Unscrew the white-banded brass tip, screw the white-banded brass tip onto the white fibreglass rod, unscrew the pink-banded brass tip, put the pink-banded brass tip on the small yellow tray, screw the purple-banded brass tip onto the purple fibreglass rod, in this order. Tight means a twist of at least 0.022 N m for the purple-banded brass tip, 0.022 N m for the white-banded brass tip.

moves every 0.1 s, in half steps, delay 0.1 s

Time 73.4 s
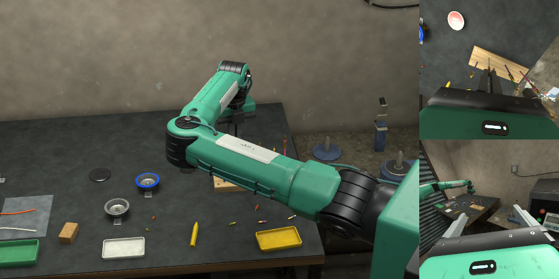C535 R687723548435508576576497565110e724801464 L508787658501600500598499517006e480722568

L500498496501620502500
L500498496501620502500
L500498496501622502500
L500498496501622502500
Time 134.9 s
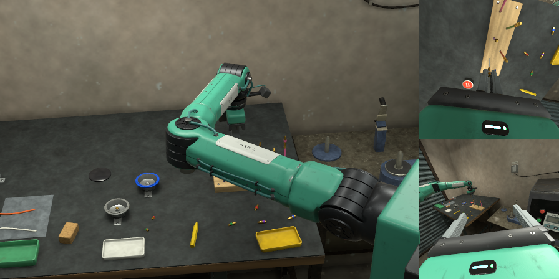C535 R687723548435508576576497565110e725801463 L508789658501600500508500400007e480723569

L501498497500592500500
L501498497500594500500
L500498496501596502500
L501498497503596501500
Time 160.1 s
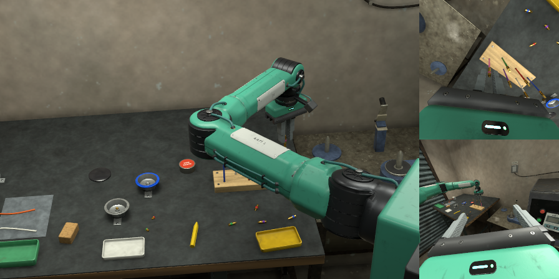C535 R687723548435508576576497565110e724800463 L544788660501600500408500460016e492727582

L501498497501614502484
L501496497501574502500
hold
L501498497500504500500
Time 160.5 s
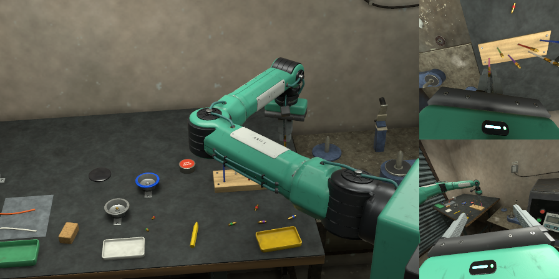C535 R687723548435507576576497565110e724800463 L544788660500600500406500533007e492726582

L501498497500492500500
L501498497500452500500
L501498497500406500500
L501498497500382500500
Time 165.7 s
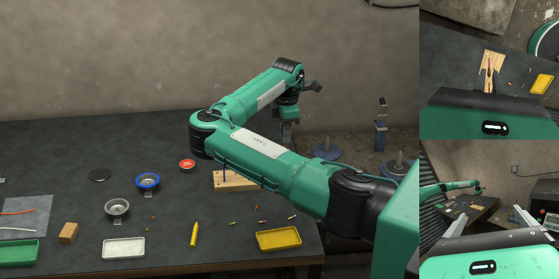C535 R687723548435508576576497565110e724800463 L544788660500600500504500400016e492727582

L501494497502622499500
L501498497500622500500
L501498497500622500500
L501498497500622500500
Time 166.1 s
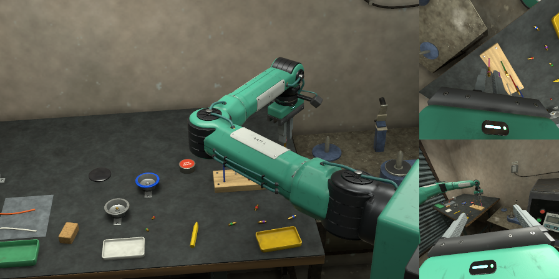C535 R687723548435508576576497565110e725800464 L544788660500600500426500433016e492726582

L501498497500622500500
L501498497500622500500
L501496497502614499484
L501496497502572499500
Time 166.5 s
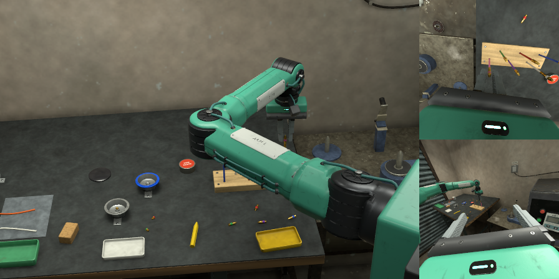C535 R687723548435508576576497565110e725800463 L544788660501600499401501515016e492727582

L501496497501528502500
hold
L501496497500492500500
L501496497500450500500
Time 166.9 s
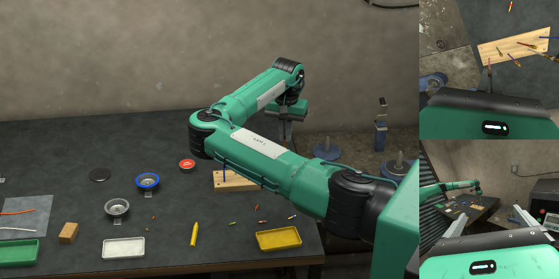C535 R687723548435508576576497565110e725800463 L544788660500600500406500535007e492727582

L501496497500406500500e502492503
L501496497500384500500
L501496497500380500500
L501496497500378500500
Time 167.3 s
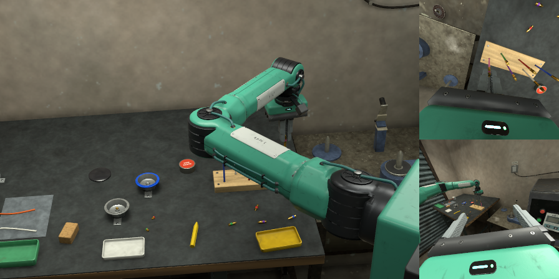C535 R687723548435508576576497565110e725800463 L544788660500600500404500471007e492726582

L501496497500378500500
L501496497500378500500
L502496496500378500500
L502496496500378500500
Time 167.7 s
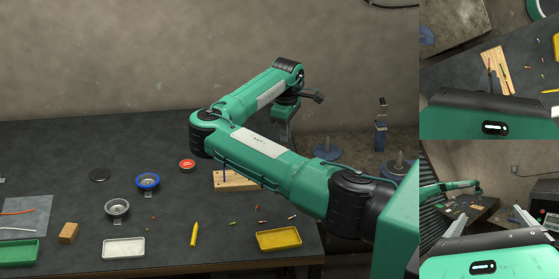C535 R687723548435508576576497565110e725800463 L544788660500600499462500408007e492726582

L502496496500378500500
L501496497500378500500
L501496497500378500500
L501496497502378499500e502496503
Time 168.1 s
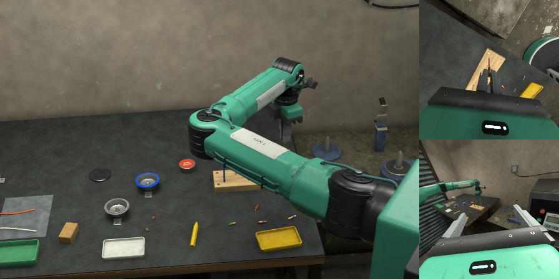C535 R687723548435508576576497565110e725800463 L544788660500600499547499412007e492727582

L501496497502378499500
L502496499500378500500
L502496499500380500500
L502496499500378500500
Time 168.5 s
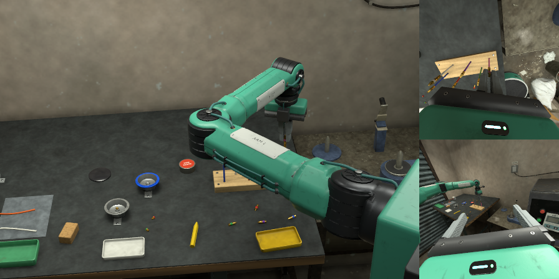C535 R687723548435508576576497565110e724800463 L544788660500600499598500480007e492727582

L501496497500378500500
L501496497500378500500
L501496497500378500500e501494502
L501496497500378500500
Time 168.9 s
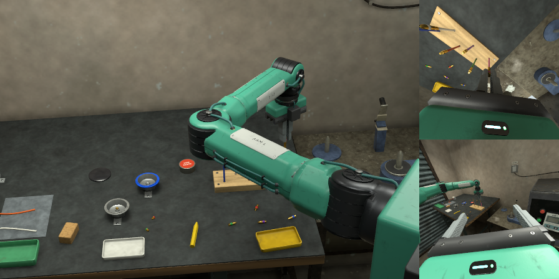C535 R687723548435508576576497565110e724800463 L544788660500600500578500563007e492727582

L501496497500378500500
L501496497500378500500
L501496497500378500500
L501496497500380500500
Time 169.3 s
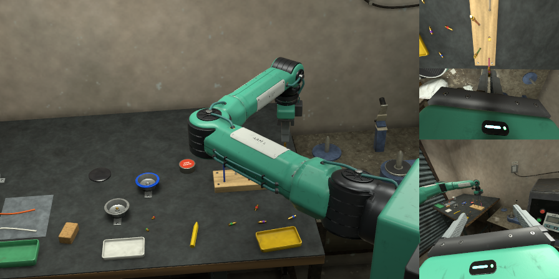C535 R687723548435508576576497565110e724800463 L544788660501600500501500600007e492727582

L501496497500386500500
L501496497500426500500
hold
hold
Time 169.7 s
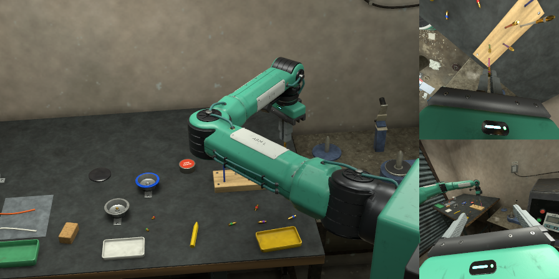C535 R687723548435508576576497565110e724800463 L544788660500600500440500580007e492727582

hold
hold
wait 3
L501494497500548500510
L501494497500598500509
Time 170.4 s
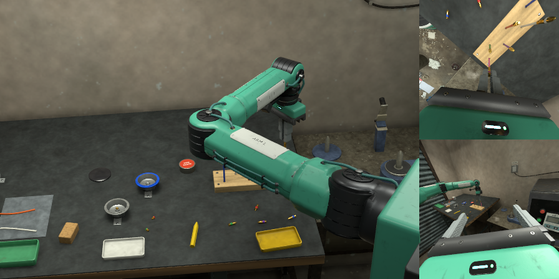C535 R687723548435508576576497565110e724800463 L544788660500600500442501582008e492727582

L501496497500620500500
L501498497500620500500e501492502
L501498497502622499500
L499496498502622499500
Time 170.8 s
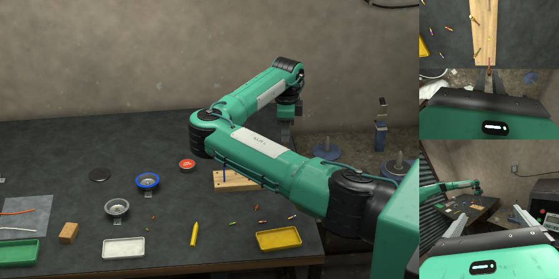C535 R687723548435508576576497565110e724800463 L544788660500600499523501597016e492727582

L500498496501622502500
L501498497501622502500
L501498497500622500500
L501496497500622500500
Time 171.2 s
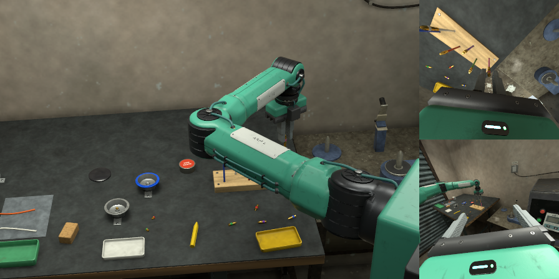C535 R687723548435508576576497565110e724800463 L544788660500600500590500543016e492726582

L501496497502622499500
L501498497502622499500
L501498497500620500500
L501496497500620500500
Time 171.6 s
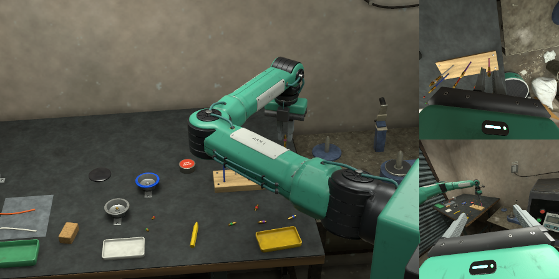C535 R687723548435508576576497565110e724800463 L544788660500600500586499449016e492727582

L501496497500622500500e501494502
L501498497502622499500
L501496497502622499500
L500498496500622500500
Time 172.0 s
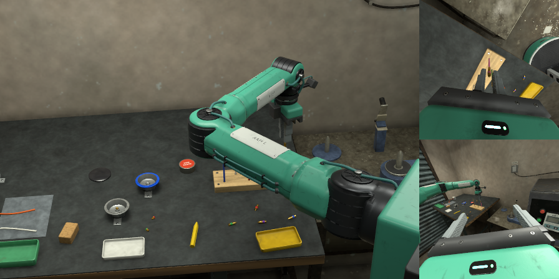C535 R687723548435507576576497565110e724800463 L544788660501600500526500403016e492726582

L501498497501622502500
L501498497500622500500
L501496497500622500500
L501496497500620500500
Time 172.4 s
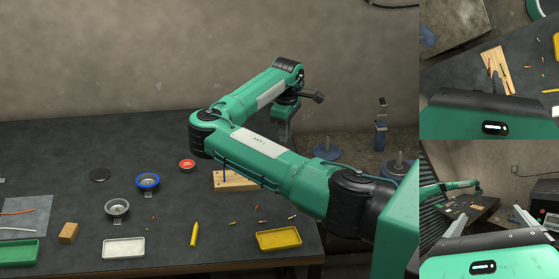C535 R687723548435508576576497565110e724800463 L544788660501600500442500419016e492727582

L501496497500622500500
L501498497500622500500e502494503
L501498497502622499500
L501496497502614499484
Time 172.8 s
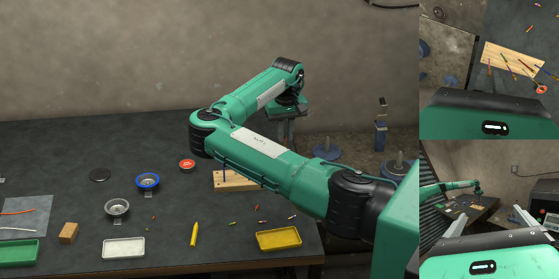C535 R687723548435507576576497565110e725801464 L544788660501600500400501504016e492726582

L501496497501572502500
L501498497501528502500
hold
L501498497500492500500
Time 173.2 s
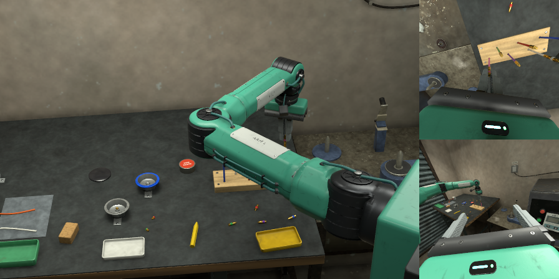C535 R687723548435508576576497565110e725800464 L544788660500600500407500536007e492726582

L501498497500450500500
L501498497500406500500
L501498497500384500500
L501498497500380500500
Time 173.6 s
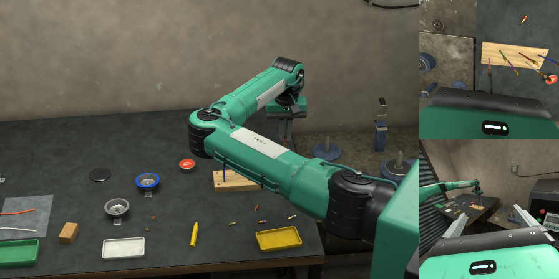C535 R687723548435508576576497565110e725800464 L544788660500600500400500492007e492726582

L501498497500378500500
L501498497500378500500
L501498497500378500500
L501498497500378500500e502494503
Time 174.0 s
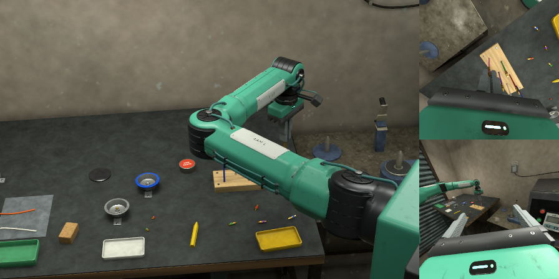C535 R687723548435508576576497565110e725800464 L544788660500600500443500418007e492727582

L501498497500378500500
L501496497500378500500
L501498497500378500500
L501498497500378500500
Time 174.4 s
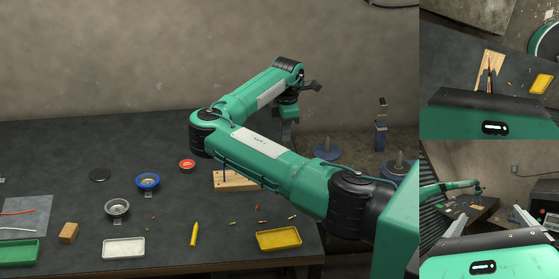C535 R687723548435508576576497565110e725801464 L544788660500600499527499404007e492726582

L501498497500378500500
L501496497500378500500
L501498497500378500500
L501498497500378500500
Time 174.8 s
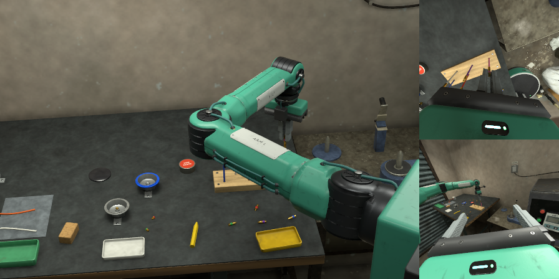C535 R687723548435508576576497565110e725800464 L544788660500600499591499460007e492727582

L501498497500378500500
L501496497500380500500e502492503
L501498497500378500500
L501498497500378500500
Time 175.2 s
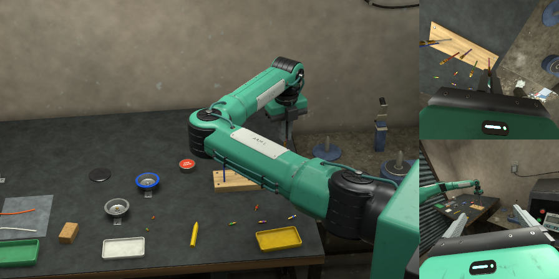C535 R687723548435508576576497565110e725800463 L544787660501600500590500544007e492727582

L501498497500378500500
L501496497500378500500
L501498497500378500500
L501498497500378500500
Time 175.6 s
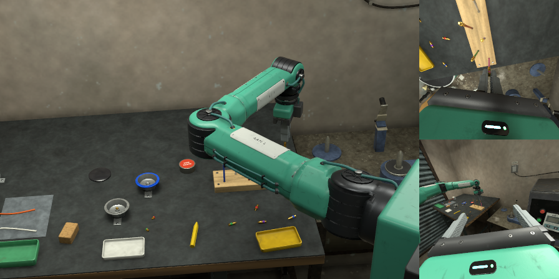C535 R687723548435508576576497565110e724800463 L544787660500600500522500598007e492726582

L501498497500378500500
L501496497500386500500
L501498497500428500500
L501498497500472500500
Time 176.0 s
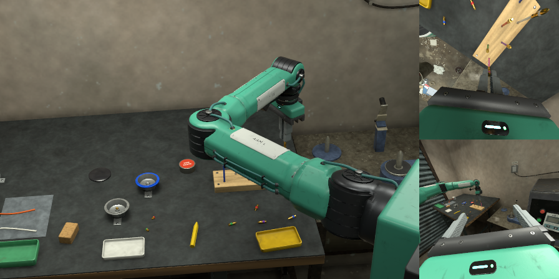C535 R687723548435508576576497565110e725800463 L544787660500600500444500583007e492727582

hold
hold
hold
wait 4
L501498497500550500510
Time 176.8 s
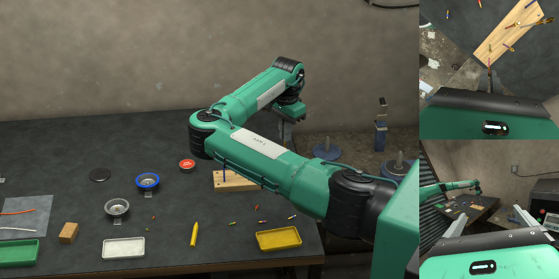C535 R687723548435508576576497565110e725800463 L544787660500600500439500580007e492727582

L501498497500598500509
L501498497500620500500e501494502
L501498497500620500500
L501496497502622499500
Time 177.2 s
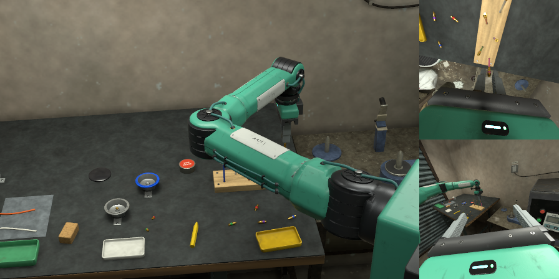C535 R687723548435508576576497565110e725800463 L544788660500600500501500600016e492727582

L501498497500622500500
L499498498500622500500
L501498497500622500500
L501496497502622499500
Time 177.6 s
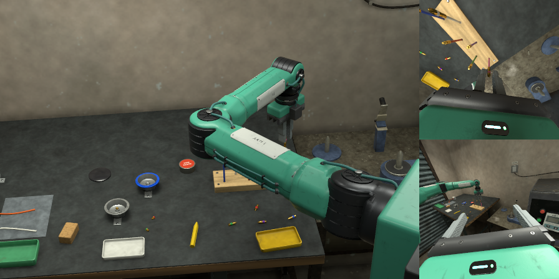C535 R687723548435508576576497565110e725800463 L544788660500600499578500562016e492727582

L501496497502622499500
L501496497502622499500
L501498497501622502500e502494503
L501498497501622502500
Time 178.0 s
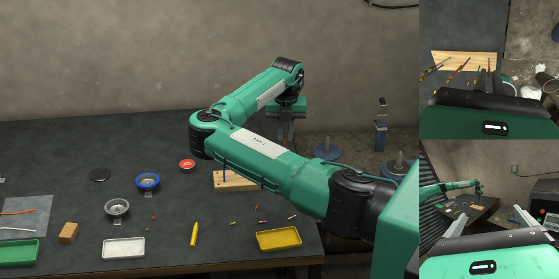C535 R687723548435508576576497565110e725800463 L544788660501600500598499479016e492727582

L501496497500622500500
L500498496500622500500
L501498497500622500500
L501496497500622500500
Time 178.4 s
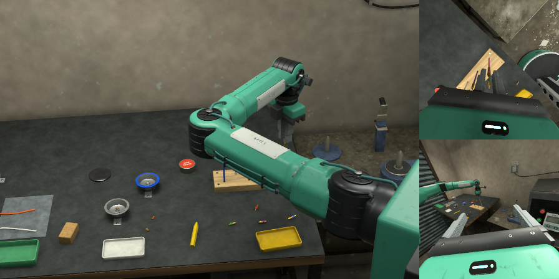C535 R687723548435508576576497565110e725800464 L544788660500600500546500411016e492726582

L501496497500622500500
L501496497500622500500
L501498497500622500500
L501498497500622500500
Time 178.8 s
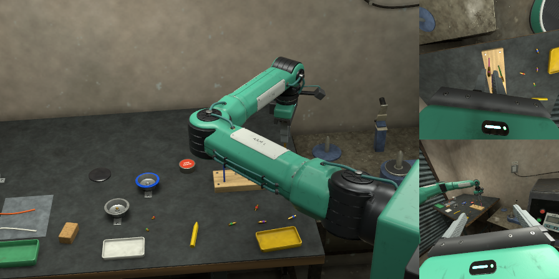C535 R687723548435508576576497565110e725800464 L544788660500600500461500408016e492727582

L501498497500622500500e502492503
L501496497500622500500
L501494497500622500500
L501498497500622500500
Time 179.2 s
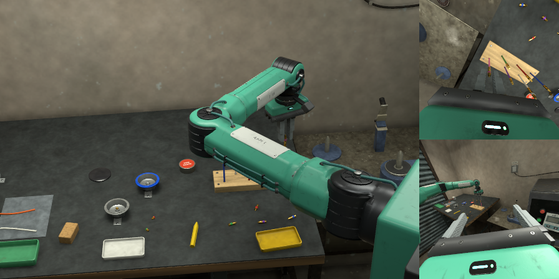C535 R687723548435508576576497565110e725800463 L544788660500600500404500472016e492726582

L501498497500614500484
L501498497500572500500
L501496497500528500500
hold
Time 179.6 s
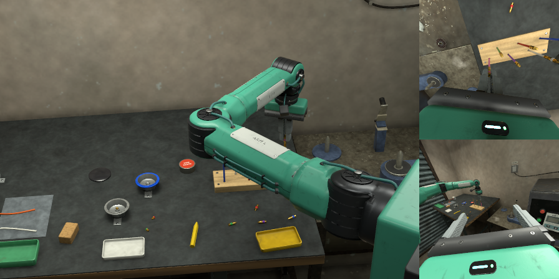C535 R687723548435508576576497565110e725800463 L544788660500600500407500536007e492726582

L501496497500492500500
L501496497500450500500
L501496497500406500500
L501496497500384500500
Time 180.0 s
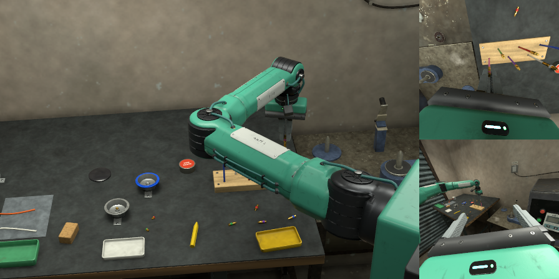C535 R687723548435508576576497565110e725800463 L544788660500600499401500513007e492726582

L501496497500380500500
L501496497500378500500
L501496497500378500500
L501496497500378500500e501492502
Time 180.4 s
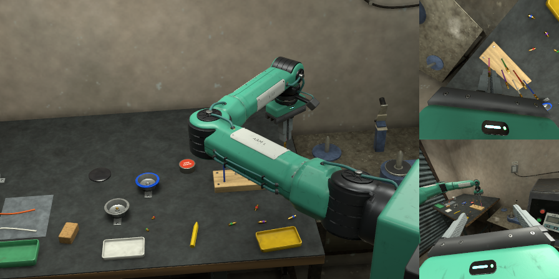C535 R687723548435508576576497565110e725800463 L544788660500600499426500433007e492727582

L501496497500378500500
L501496497500378500500
L501496497500378500500
L501496497500378500500
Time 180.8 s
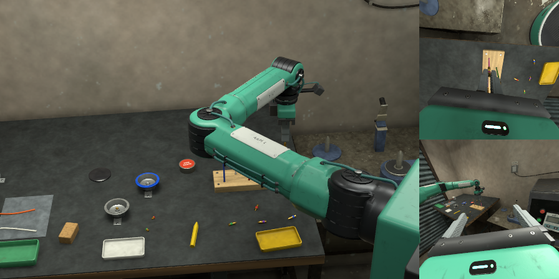C535 R687723548435508576576497565110e724800463 L544788660501600499516499401007e492726582

L501496497501378502500
L501496497501378502500
L501496497500378500500
L501496497500378500500
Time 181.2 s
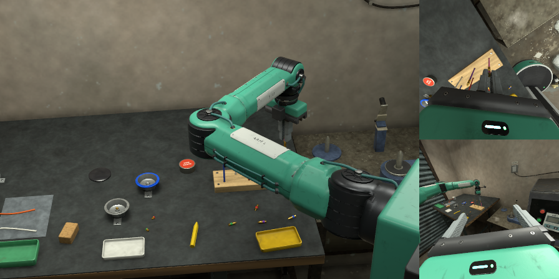C535 R687723548435508576576497565110e724800463 L544788660500600499580499440007e492727582

L501496497500380500500
L501496497501380502500
L501496497500378500500e503494505
L501496497500378500500
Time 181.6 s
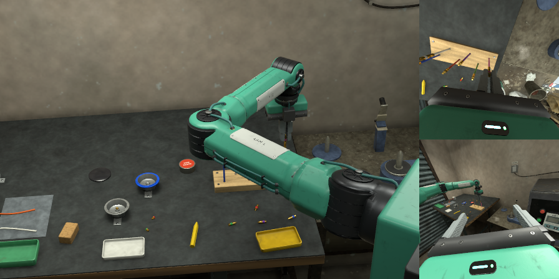C535 R687723548435508576576497565110e724800463 L544788660500600500597500523007e492727582

L501496497500378500500
L501496497500378500500
L501496497500378500500
L501496497500378500500
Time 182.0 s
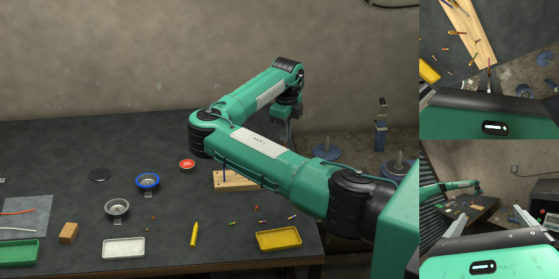C535 R687723548435508576576497565110e724800463 L544788660501600500534500594007e491726582

L501496497498378501500
L501496497500378500500
L501496497500386500500
L501496497499426498500
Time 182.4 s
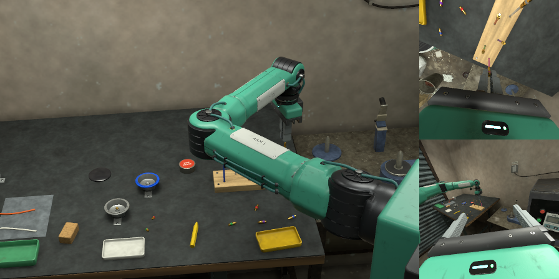C535 R687723548435508576576497565110e724800463 L544788660500600500459500591007e492727582

hold
L501496497500496500500
hold
L501496497500508500510
